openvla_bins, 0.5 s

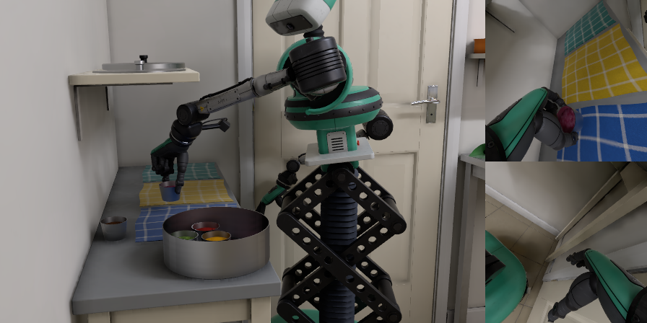R 120 223 1869, 19 96 21, -98 19 2, 96, tips 15 -12 123, 21 106 124, 4 106 125, -13 107 122, -28 104 102. L -181 62 1285, -10 99 12, 58 15 -80, 33, tips 15 -14 124, 15 -79 126, 6 -45 63, -11 -42 56, -22 -42 51. Base. Camera 1211, -2 -98 -21

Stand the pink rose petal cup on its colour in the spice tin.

128 128 128 128 128 128 255 128 128 128 128 128 128 128 128 128 128 128 128 128 128 128 170 134 65 127 92 121 47 128 128 128 128 128 128 128 128 128 128 128 128 128 128 128 128 128 128
